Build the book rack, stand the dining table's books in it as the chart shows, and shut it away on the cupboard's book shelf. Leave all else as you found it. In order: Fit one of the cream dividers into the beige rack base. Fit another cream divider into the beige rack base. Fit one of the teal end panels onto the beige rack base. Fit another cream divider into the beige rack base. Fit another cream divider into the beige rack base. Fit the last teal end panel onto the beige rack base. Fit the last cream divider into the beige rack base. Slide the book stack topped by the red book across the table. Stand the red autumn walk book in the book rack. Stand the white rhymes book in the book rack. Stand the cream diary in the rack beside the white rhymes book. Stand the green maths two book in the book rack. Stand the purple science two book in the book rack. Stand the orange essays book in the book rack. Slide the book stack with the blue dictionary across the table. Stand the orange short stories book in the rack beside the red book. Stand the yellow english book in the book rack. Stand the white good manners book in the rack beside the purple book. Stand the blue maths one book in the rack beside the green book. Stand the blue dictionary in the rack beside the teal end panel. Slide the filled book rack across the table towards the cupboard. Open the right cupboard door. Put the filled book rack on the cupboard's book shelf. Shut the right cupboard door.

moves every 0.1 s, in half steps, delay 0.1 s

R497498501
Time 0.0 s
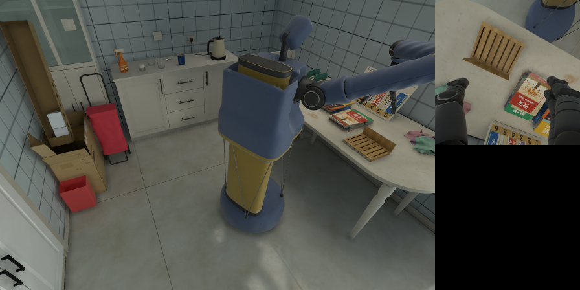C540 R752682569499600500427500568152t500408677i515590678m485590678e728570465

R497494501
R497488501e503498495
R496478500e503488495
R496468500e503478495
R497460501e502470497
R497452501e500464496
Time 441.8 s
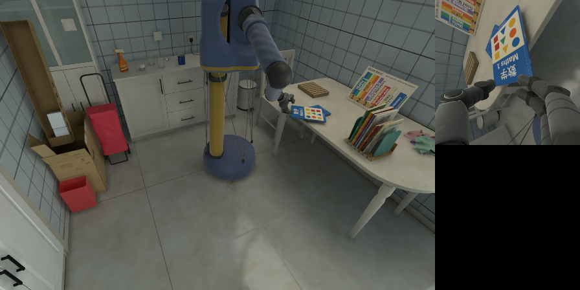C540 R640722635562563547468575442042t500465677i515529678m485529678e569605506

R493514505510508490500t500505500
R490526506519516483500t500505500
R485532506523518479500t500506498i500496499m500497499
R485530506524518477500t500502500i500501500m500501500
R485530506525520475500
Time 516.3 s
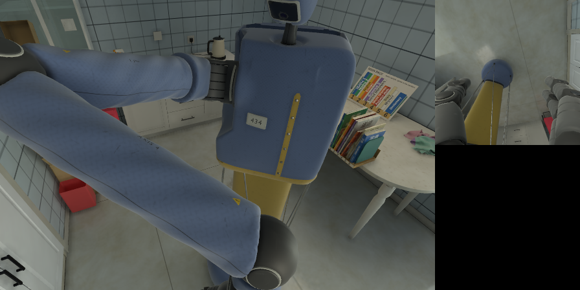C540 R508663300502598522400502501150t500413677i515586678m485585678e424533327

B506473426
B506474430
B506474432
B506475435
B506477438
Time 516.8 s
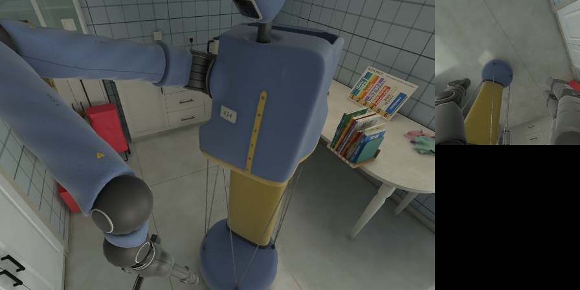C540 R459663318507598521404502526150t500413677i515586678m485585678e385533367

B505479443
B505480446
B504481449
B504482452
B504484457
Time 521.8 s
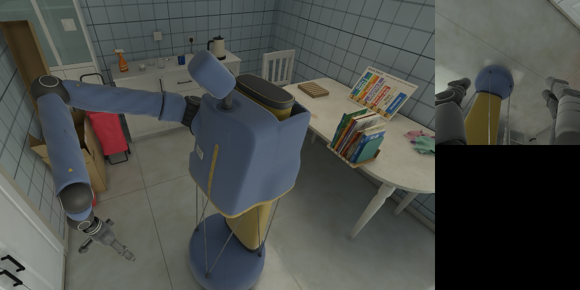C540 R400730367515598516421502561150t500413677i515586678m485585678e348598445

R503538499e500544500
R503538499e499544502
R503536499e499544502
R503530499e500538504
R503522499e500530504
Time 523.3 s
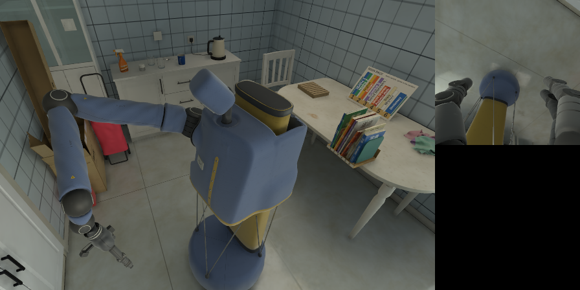C540 R395744368521598507427511568137t500419677i515579679m485579679e344617455

R458508506474528485500t500506499i500490499m500489499
R460508505476528486500t500505500i500489500m500489500
R459508504476528486500t500506500i500487500m500488500
R459510507474528485500t500507500i500487500m500487500
R459508507474528485500t500508500i500488500m500488500
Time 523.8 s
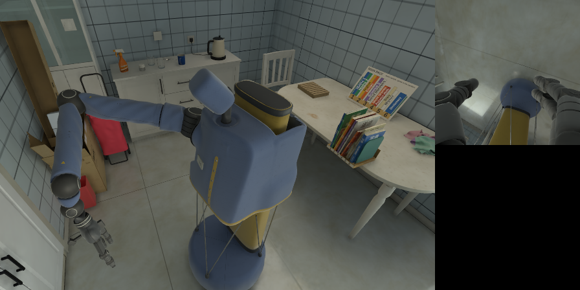C540 R384747368532592479450536579108t500430677i515560678m485561678e335633486

R459508507474528485500t500509500i500488500m500488500e500562615
R459510507476528486500t500509500i500488500m500488500
R459510507476528486500t500509500i500488500m500488500
R460510505474526485500t500510500i500488500m500488500
R460512505475528484500t500509500i500488500m500488500
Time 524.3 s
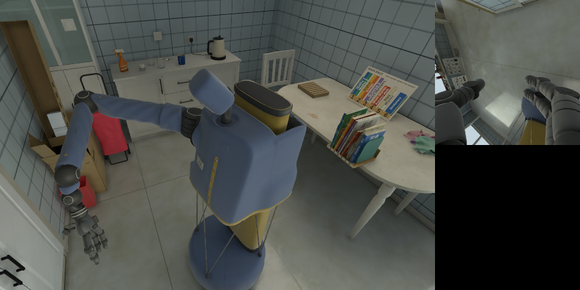C540 R373749369535580451476558578076t500444677i515542678m485542678e335648514

R460510505474528485500t500511500i500488500m500488500
R462510506474528485500t500512500i500495500m500495500
R462510506474528485500t500512500i500496500m500496500
R462510506474528485500t500512500
R460510505476528486500t500502500
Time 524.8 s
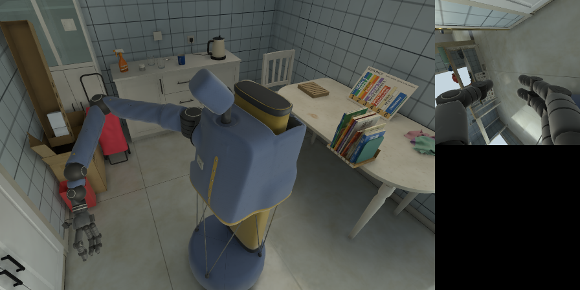C540 R363751369531564430501574568049t500460677i515531678m485531678e340664535

R463512504476528486500t500508498i500492499m500492499e525550553
R464512503474528485500t500502499i500499500m500499500e525550546
R463510504474530485500t500509498i500495499m500495499e524550539
R466510504477530485500t500502501i500503501m500503501
R467510502479530484500t500502500i500499500m500499500
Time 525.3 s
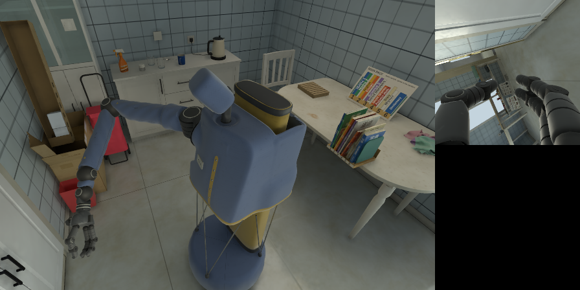C540 R351754370516542411529585545032t500470675i515525677m485525677e346676548

R469508501481530480500t500499501i500503500m500503500
R469508501484532480500m500502500
R471508502484532480500
R471508502484532480500
R471508502484532480500
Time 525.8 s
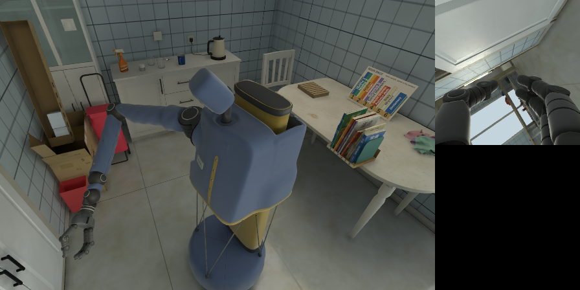C540 R342757370497527404554582521035t500470676i515528678m485528678e349687553

R472506500486530480500e505532496
R472506500486530480500
R470506499486532480500
R472506500484532480500
R473506499484532480500
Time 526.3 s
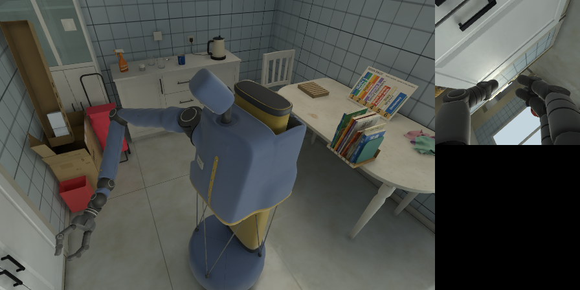C540 R333759371474518405571571494036t500470676i515528678m485528678e351695552

R470506499486532480500
R470506499486532480500
R473506499486530480500
R473504499486532480500e499538469
R471502498486532480500e498536467
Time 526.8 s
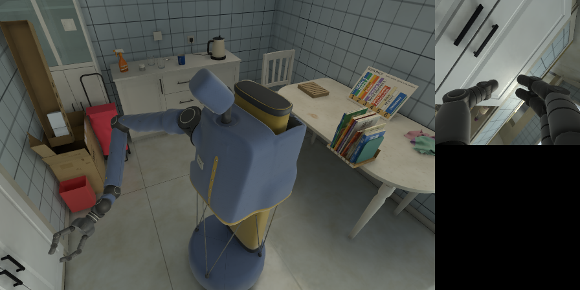C540 R324761371452513413577554466036t500470676i515528678m485528678e352706548

R472506496486532480500e499540465
R474506497487530481500e501540466
R477504496488526484500e500534468
R485500498492518489500
R492498498496510495500
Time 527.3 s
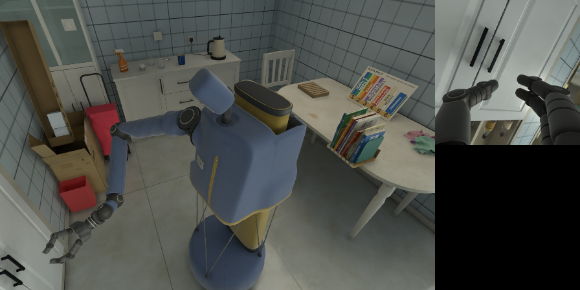C540 R316763371434514426573536442036t500470676i515528678m485528678e352714540

R498496499498504499500
hold
hold
hold
R489500499493512492500
R476502498488526484500
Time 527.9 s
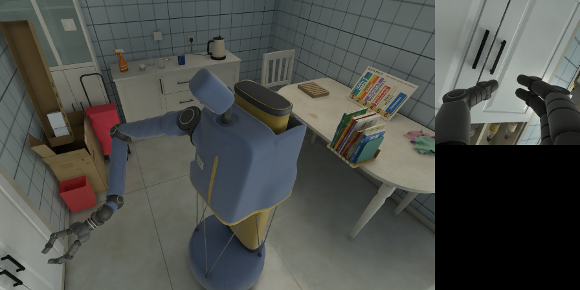C540 R315763371432514428572534439036t500470676i515528678m485528678e352716538

R471504498487530479500
R470502499487532479500
R470502499486532480500
R470504497486532480500e500530452
R473502499487528481500e499522458
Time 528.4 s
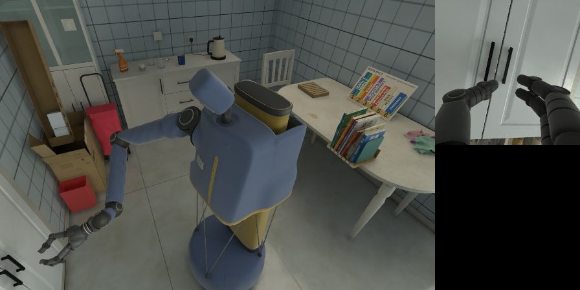C540 R307764371419520444559514420036t500470676i515528678m485528678e352725528

R478500499490522485500e499518465
R487500499492516489500e500514475
R489496499495512493500
R496498500497508496500
R498498499
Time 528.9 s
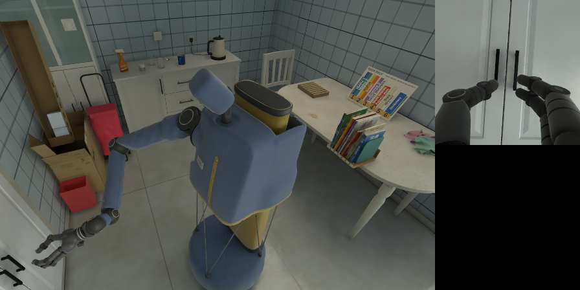C540 R301766371414527457544500410036t500470676i515528678m485528678e352728520

hold
hold
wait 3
R502496501
hold
hold
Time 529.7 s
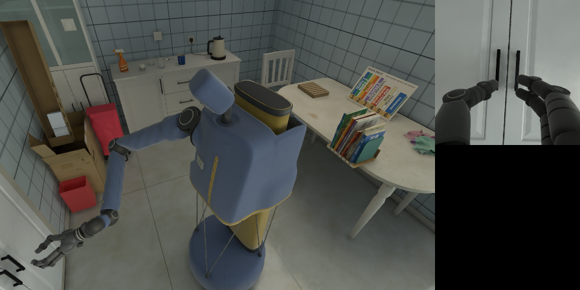C540 R301766371413527459543500410036t500470676i515528678m485528678e352729519

R503496499
hold
R498498499
R470508499
R438520500
R421526501
R422526500
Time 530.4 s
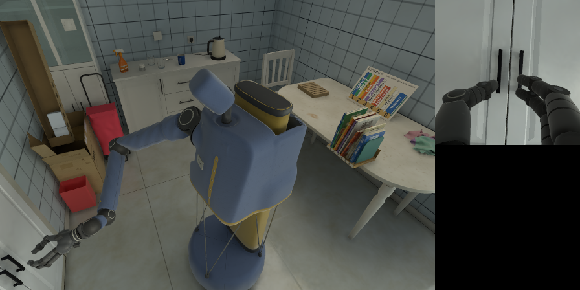C540 R294768371413527459543500409036t500470676i515528678m485528678e352729520

R431522496
R442516493e498500492
R454512488
R463506484
R479504488
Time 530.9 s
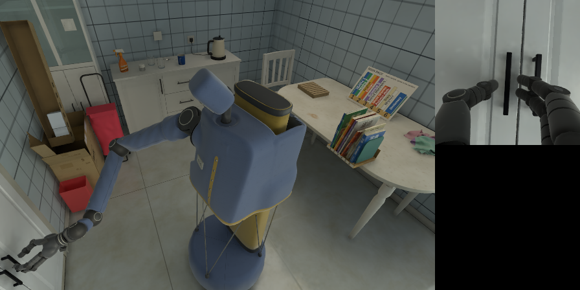C540 R278774370413526459543500410036t500470676i515528678m485528678e353730519

hold
hold
Rt500504500i500497500m500496500
Rt500505500i500496500
Rt500505500m500495500
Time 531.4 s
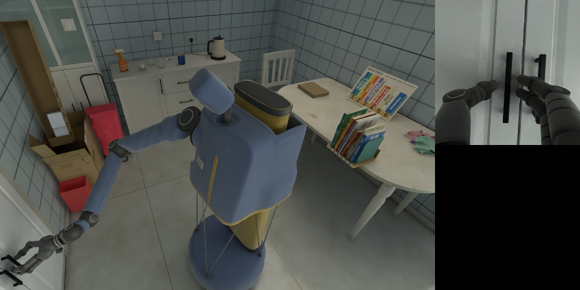C540 R274775368413527459543500410034t500471676i515528678m485527678e353730518

Rt500505500i500496500m500495500
Rt500505500i500496500m500495500
Rt500505500i500496500m500495500
Rt500505500i500496500m500495500
Rt500505500i500496500m500495500
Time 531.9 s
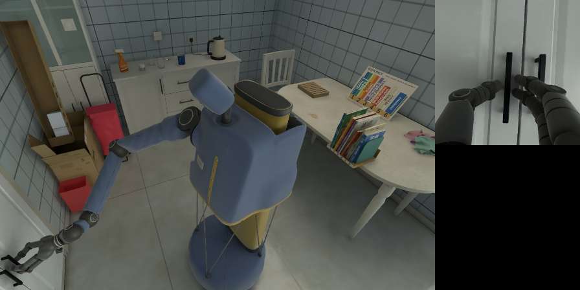C540 R274775368413527459543500410020t500479676i515522678m485520678e352730518

Rt500505500i500496500m500495500
Rt500505500i500496500m500495500
Rt500499500i500496500m500499500
Ri500496501
Rt500505498i500498499m500496498
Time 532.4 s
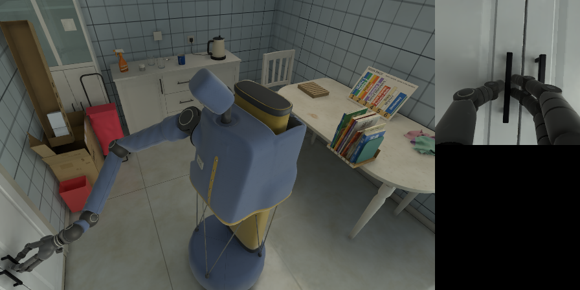C540 R274775368413527459543500410010t500483677i515516678m485515679e352730518

Rt500515495i500493497m500490496
Rt500522491i500487494m500484494
Rt500522489i500485493m500482492
Ri500484493
Rt500521490m500482493
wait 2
R537496521500494500500
R571496545500488500500
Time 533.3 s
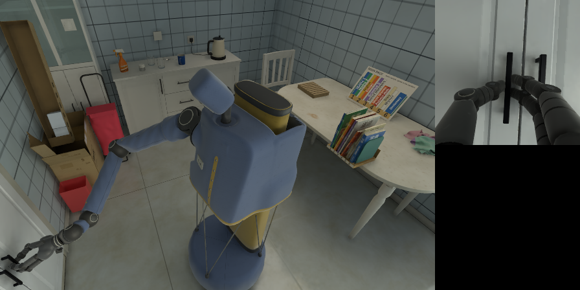C540 R273775368413527459543500410005t500486676i515515677m485514678e352730518

R586496563500484500500e516478589
R580496566499482502500e517470592
R575496567499482502500e520468591
R573496571499484502500e524468592
R570496576499484502500
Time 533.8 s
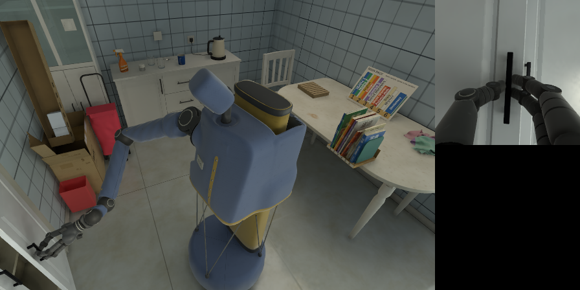C540 R294775384420527446556499417005t500487676i515516677m485513678e356724539

R565496580501484503500
R559496584501484503500
R553496585499484502500
R548496589499484502500e534438590
R545496592499484502500t500518491i500482493e536432587
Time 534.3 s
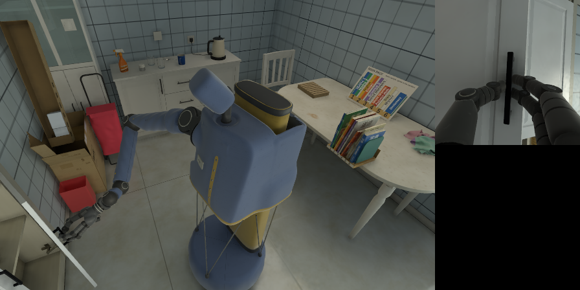C540 R309775402428527437566500425004t500488676i515516677m485512678e364714563

R539498593499484502500
R536498596501484503500i500480492m500488494
R536498596502482501500t500516492i500485494m500497499
R530498597500482500500
R523498598501482498500
